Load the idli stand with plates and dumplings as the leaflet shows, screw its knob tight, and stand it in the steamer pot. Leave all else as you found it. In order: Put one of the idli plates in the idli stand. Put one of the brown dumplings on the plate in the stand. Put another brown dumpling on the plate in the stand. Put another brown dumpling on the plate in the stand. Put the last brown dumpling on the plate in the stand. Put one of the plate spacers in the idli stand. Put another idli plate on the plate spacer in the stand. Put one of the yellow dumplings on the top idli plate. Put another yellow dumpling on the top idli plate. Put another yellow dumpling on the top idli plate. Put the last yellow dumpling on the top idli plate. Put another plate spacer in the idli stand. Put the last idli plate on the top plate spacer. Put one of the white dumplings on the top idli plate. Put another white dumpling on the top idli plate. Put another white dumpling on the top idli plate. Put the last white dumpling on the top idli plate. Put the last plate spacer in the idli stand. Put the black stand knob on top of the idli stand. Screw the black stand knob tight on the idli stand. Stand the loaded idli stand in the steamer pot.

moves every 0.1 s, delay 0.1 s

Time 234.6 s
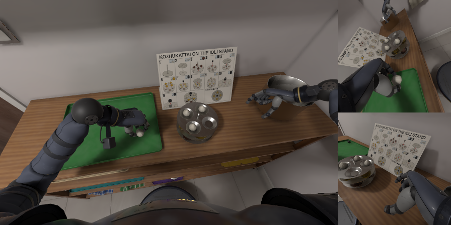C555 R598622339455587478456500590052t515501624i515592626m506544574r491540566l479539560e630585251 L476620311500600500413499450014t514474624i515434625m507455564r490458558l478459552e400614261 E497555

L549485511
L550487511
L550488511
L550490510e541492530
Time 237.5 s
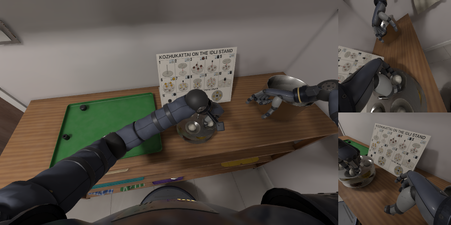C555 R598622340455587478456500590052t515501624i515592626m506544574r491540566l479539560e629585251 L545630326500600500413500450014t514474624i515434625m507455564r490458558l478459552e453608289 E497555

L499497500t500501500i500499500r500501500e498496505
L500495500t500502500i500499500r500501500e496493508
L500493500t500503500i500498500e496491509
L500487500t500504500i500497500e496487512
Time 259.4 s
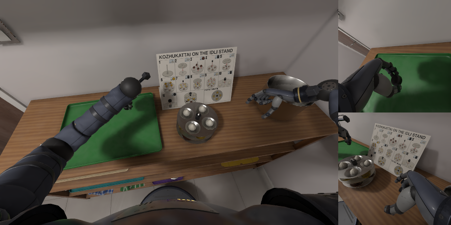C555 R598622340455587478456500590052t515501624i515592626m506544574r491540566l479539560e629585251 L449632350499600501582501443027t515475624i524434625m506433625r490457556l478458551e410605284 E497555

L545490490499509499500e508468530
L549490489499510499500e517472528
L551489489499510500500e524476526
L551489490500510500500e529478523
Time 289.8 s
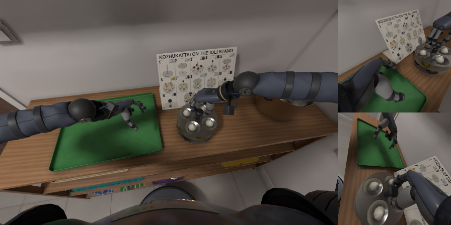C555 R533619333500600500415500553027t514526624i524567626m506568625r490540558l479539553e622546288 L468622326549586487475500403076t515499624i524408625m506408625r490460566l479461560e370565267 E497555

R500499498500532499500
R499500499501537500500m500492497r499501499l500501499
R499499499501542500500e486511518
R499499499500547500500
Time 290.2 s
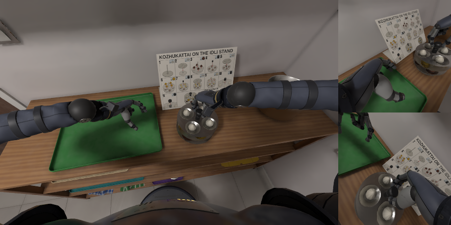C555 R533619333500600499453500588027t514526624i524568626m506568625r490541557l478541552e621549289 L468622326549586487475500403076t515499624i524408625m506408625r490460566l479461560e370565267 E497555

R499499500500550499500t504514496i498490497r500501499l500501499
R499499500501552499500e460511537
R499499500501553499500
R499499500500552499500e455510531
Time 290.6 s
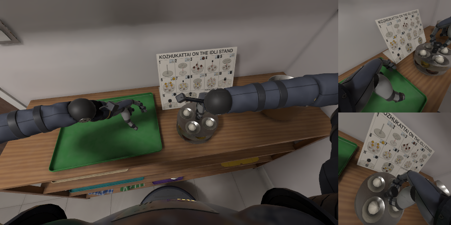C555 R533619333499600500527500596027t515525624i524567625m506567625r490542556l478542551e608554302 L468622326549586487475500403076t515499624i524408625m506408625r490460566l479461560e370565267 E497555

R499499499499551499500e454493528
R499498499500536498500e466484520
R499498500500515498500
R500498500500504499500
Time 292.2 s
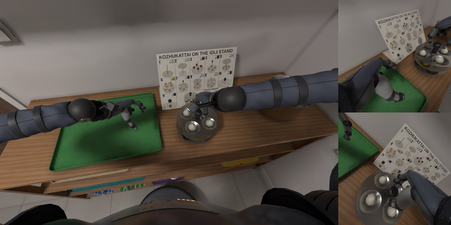C555 R533619333501600500465501594036t515521624i524572626m506572625r490541560l478540554e614544296 L468622326549586488475500403076t515499624i524408625m506408625r490460566l479461560e370564268 E497555

R500500500500460501500r500500502l501499504
R500500501500468501500r500500502
R501499501500474501500r500500502l501499503e494480501
R501499501500476500500r500500502
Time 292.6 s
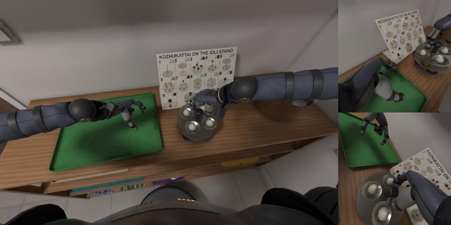C555 R533619332501600500418500558036t515521624i524572626m506572625r490541564l479539558e618535290 L468622326549586487475500403076t515499624i524408625m506408625r490460566l479461560e370564267 E497555

R500499501500477500500r500500502e498498502
R500500501500476500500e503519501
R500501500500473500500e505530501
R501501500500471500500e501532504
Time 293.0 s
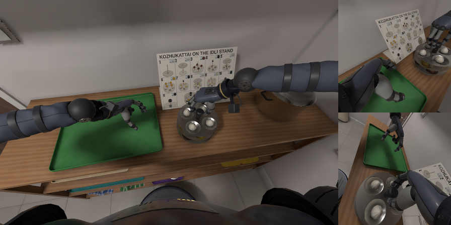C555 R533619333501600500403501524036t515521624i524572626m506572625r490541566l479539559e619540291 L468622326549586488475500403076t515499624i524408625m506408625r490460566l479461560e370564267 E497555

R501500500499469500500e497531507
R500500500500460500500
R499500499500451500500
R499500500500448500500
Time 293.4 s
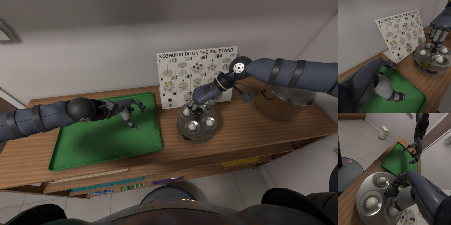C555 R533618333501600500403501474036t515521624i524572626m506572625r490541566l479539559e616548294 L468621326549586487475500403076t515499624i524408625m506408625r490460566l479461560e370564268 E497555

R499500500500447500500
R499500500500447500500e462502529
R500500500500451499500
R500500500500470499500
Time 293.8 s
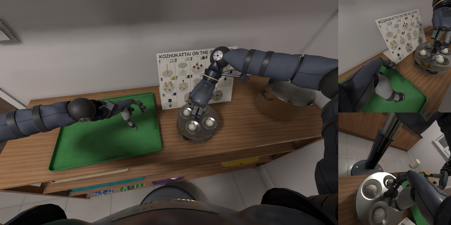C555 R533618332499600500451500413036t515521624i524572626m506572625r490541566l479539559e602553306 L468622326549586488475500403076t515499624i524408625m506408625r490460566l479461560e370564267 E497555

R500501500500489499500
hold
hold
hold
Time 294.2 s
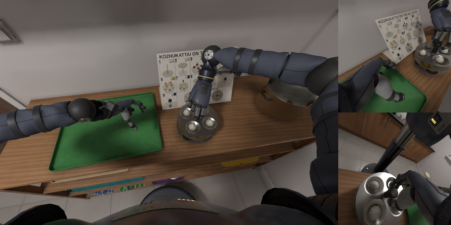C555 R533618332500600500468500405036t515521624i524572626m506572625r490541566l479539559e596553310 L468622326549586487475500403076t515499624i524408625m506408625r490460566l479461560e370564267 E497555

hold
R500500500500502499500t500505500i500494500m500495500
R500500500500504499500
R500500500500509500500t500501500i500494500m500495500
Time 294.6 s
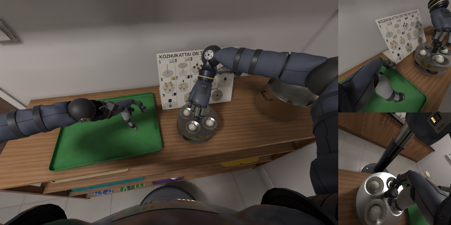C555 R533618333501600500466500406032t515523625i524569626m506570625r490541566l479539559e597553310 L468622326549586487475500403076t515499624i524408625m506408625r490460566l479461560e370564267 E497555

R500500500500516501500t500499500i500498500m500495500e512496493
R501500500501530500500t500502500m500499500
R500500500501544500500t501509499i499496499m500498499l500500499
R501500500500551501500t501514497i499493498m500495498r500500497l500500497e537497471
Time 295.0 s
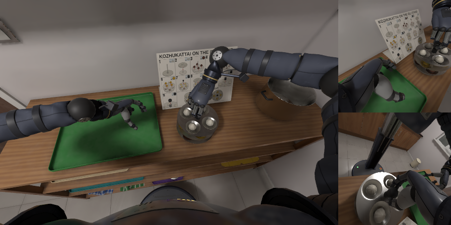C555 R533618333501600501435501424030t515523625i524567626m506568626r490541566l479539559e602552307 L468622326549586487475500403076t515499624i524408625m506408625r490460566l479461560e370564267 E497555

R501500500500552501500t502516496i499492498m500493497
R501500500500551500500r500500497l501500497
R500499500501549500500r500500497l501501498e524484474
R500499500501542500500i498491498l501501498
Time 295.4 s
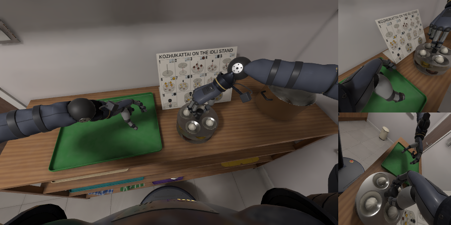C555 R533619333501600500400501491027t514525624i524567626m507568625r490541562l479539556e616550295 L468622326549586487475500403076t515499624i524408625m506408625r490460566l479461560e370564267 E497555

R500499500501533501500r500500497l500500498
R501499500500529501500e505488492
R501499499500528500500t503513497i499492498r500501497l500500498e503486495
R500499499500528500500l500501498
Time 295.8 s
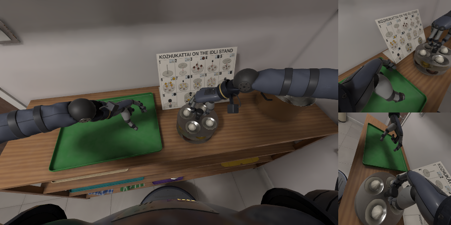C555 R533619333500600500409501541027t515525624i524567626m507568625r490541559l479540554e621544289 L468622326549586487475500403076t515499624i524408625m506408625r490460566l479461560e370564267 E497555

R500500499500529500500t503513497i498491497m499492497r499501498
R500499499500529500500r499501498l500501499
R500500499500533499500l500501499
R500499499501540499500r500501499e488510515
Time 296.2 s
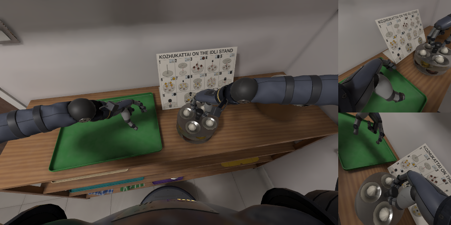C555 R533619333500600499441501580027t515525624i524567626m506568625r490542556l478541551e620546289 L468622326549586487475500403076t515499624i524408625m506408625r490460566l479461560e370564267 E497555

R500499499501545500500
R500499499500549500500
R500499499500552499500e462509537
R500499500500552499500
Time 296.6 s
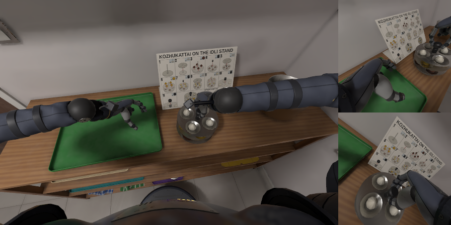C555 R533619333499600499500501600027t515525624i524567626m506568625r490542556l478542551e614549297 L468622326549586487475500403076t515499624i524408625m506408625r490460566l479461560e370564267 E497555

R500499500500552499500e454511532
R500499499500552499500e453500529
R500499499500544498500e459488523
R500499499499524498500
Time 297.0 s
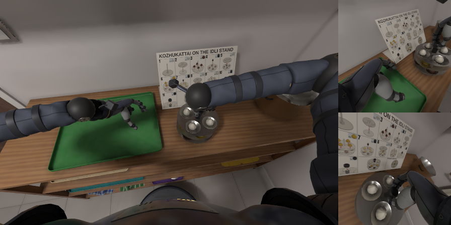C555 R533618333499600501569500572027t515525624i523567625m506567625r490542556l478542551e595551311 L468621326549586487475500403076t515499624i524408625m506408625r490460566l479461560e370564267 E497555

hold
Rt501512497i499492498m500494498
Rt501509498i500493499m500495499
R500499499500499500500t500506499i500496499m500497499
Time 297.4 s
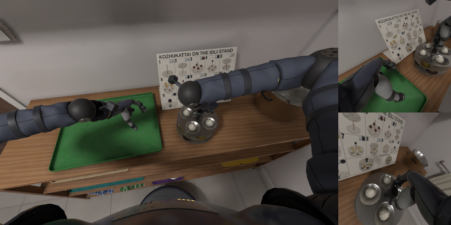C555 R533619333500600500578500562027t516525624i524567625m506567625r490542556l478542551e590550314 L468622326549586487475500403076t515499624i524408625m506408625r490460566l479461560e370564267 E497555

R500499499500495500500t500501500i500499500m500499500
R500499499500484500500t500499500i499501500m500501500
R500499499500466500500t500498500i499502500m500502500e523487488
R500499499500453500500t499497500i499503500m500504500
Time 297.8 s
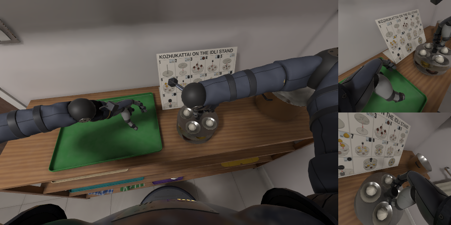C555 R533618333500600500558500581031t516523625i524569626m506569625r490542556l478542551e595547311 L468622326549586487475500403076t515499624i524408625m506408625r490460566l479461560e370564267 E497555

R500499499500448500500e541486473
R500500499500447500500t500498500i500503500
R501500500500447501500r500500503l500500502e542493463
R501500500500449501500r500499504l500499503
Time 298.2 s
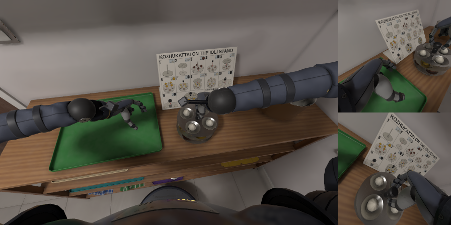C555 R532619332501600499492501600036t516521625i523572626m506572626r490542556l478542551e608543302 L468622326549586488475500403076t515499624i524408625m506408625r490460566l479461560e370564268 E497555

R501500500500453501500r500497504l501498506e522487474
R500500500500457501500t499500500r500499505e509477485
R500499501500466501500r500499505l500500503
R500499501500475501500m501500500r500501503l500500502
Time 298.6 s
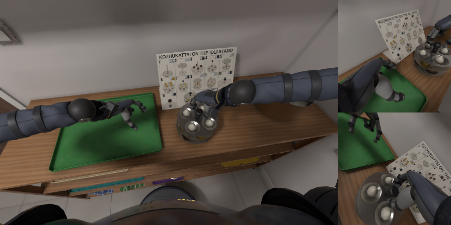C555 R533619332501600500427501568037t515520625i523573626m506572626r490540563l479540557e618535291 L468622326549586487475500403076t515499624i524408625m506408625r490460566l479461560e370564268 E497555

R500500501500479501500r500500502
R501500501500481500500t500501500r500500502
R501499501500481500500l500500501e495494503
R500500501500479500500e505517500
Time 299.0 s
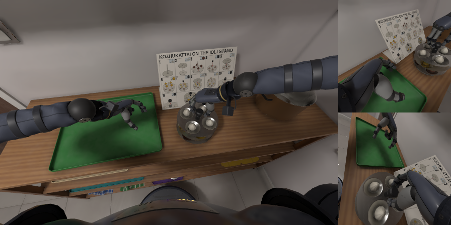C555 R533619333501600500411500546037t515521625i523573626m507572626r490540566l479540559e615529292 L468622326549586488475500403076t515499624i524408625m506408625r490460566l479461560e370564267 E497555

R500501500500475500500e509534500
R500500500500472500500e509537500
R501500500500472500500e502534504
R500500500500465500500e493529511
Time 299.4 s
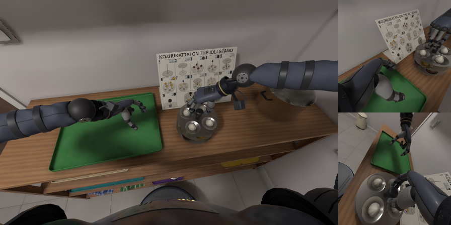C555 R533619333501600500400501510036t515521625i523573626m507572626r490540566l478540559e617540292 L468622326549586488475500403076t515499624i524408625m506408625r490460566l479461560e370564267 E497555

R499500499500454500500
R499500500500448500500
R499500501500447500500e467505530
R500500500500447499500
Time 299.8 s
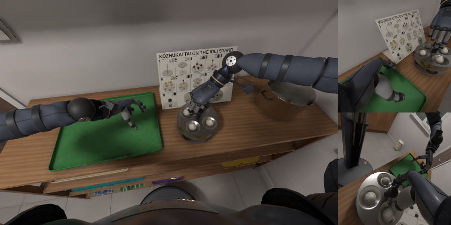C555 R533618333500600500424500435036t515521625i523573626m507572626r490540566l478540559e607550303 L468622326549586488475500403076t515499624i524408625m506408625r490460566l479461560e370564267 E497555

R500500500500448499500
R500500500500463499500e472499518
R500500500500484499500
hold
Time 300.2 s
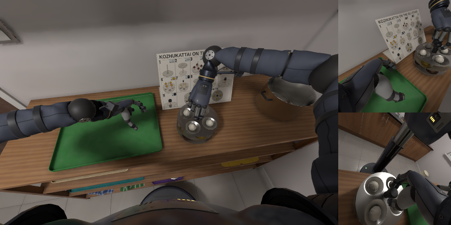C555 R533618332499600500467500406036t515521625i523573626m507572626r490540566l478540559e597551310 L468622326549586487475500403076t515499624i524408625m506408625r490460566l479461560e371564267 E497555

hold
hold
hold
R499500501500502499500t500506500i500493500m500494500
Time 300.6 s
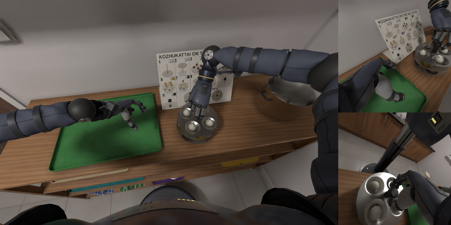C555 R533619333500600500468500405036t515521625i523573626m507572626r490540566l478540559e596550311 L468622326549586488475500403076t515499624i524408625m506408625r490460566l479461560e370564267 E497555

R499501501500504500500
R500501500500508500500t500505500i500493500m500494500
R501500499500516500500t500503499i500497499m500498499
R501501500501531500500t501509498i500495498m499496498r500500498l501500499e523498486
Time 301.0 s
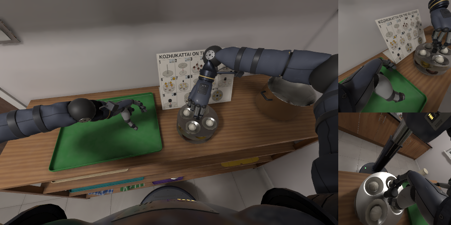C555 R533619333500600500454500411029t514523625i524567626m507568626r490540566l478540559e599551309 L468622326549586488475500403076t515499624i524408625m506408625r490460566l479461560e370564268 E497555

R500501500501544500500t502515496i499493497m499494497r500500497l501500497
R500500500500551501500t503516496i499492498m500493498r500500497
R501500500500552501500r500500497l500500498e534494470 Le500500500
R501499499500550501500r500500497l500500498
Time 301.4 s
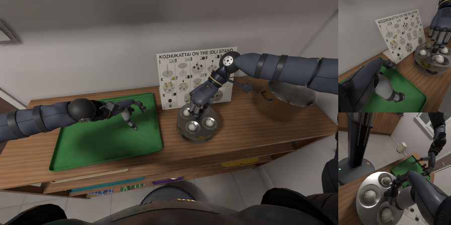C555 R533619333501600500411501455027t514525624i524567625m506567625r490540563l479540557e609550301 L468622326549586487475500403076t515499624i524408625m506408625r490460566l479461560e370564267 E497555

R500500499501547500500r500500497l500500498e522483476
R500500499501541500500
R500500499500533501500m499493497r500501497l501501498e506481490
R500500499500528500500e503486494
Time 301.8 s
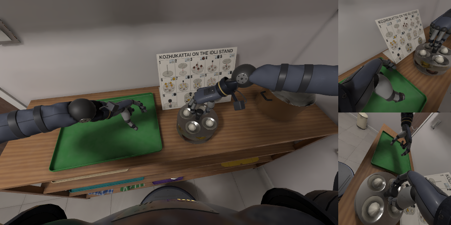C555 R533619333501600500402501520027t514525624i524567626m507568626r490540560l479540554e619544291 L468622326549586487475500403076t515499624i524408625m506408625r490460566l479461560e370564268 E497555

R500500499500527500500t504515497r500501497l500501498e504499494
R500500499500528500500
R500499499500529500500
R500500499501529499500r499501499l500501499
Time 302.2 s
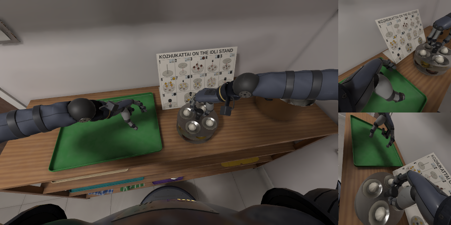C555 R533619333500600499419500558027t514526624i524567626m506568625r490541557l479541552e621541288 L468622326549586487475500403076t515499624i524408625m506408625r490460566l479461560e370564267 E497555

R499500499501533499500
R499500499500539499500
R500500499501544500500
R499500500501549500500e472510531
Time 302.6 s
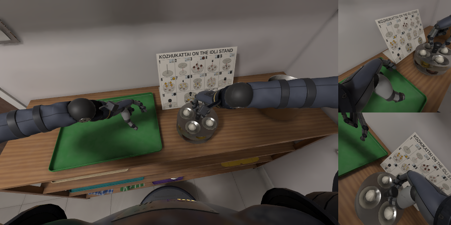C555 R533619333500600499461501592027t514526624i524568626m506568625r490542556l478542551e619547291 L468622326549586487475500403076t515499624i524408625m506408625r490460566l479461560e370564267 E497555

R499499500500552499500t504514496i498491497r500501499
R499499500500552499500e455509537
R499500500501552499500
R499499500500552498500e454505529
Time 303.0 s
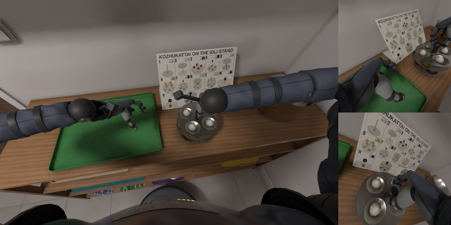C555 R533619333499600500537501593027t515525624i523568625m506567625r490543556l478542551e605551304 L468622326549586487475500403076t515499624i524408625m506408625r490460566l479461560e370564267 E497555

R499499500500545498500e459488524
R499499500500526498500
hold
hold
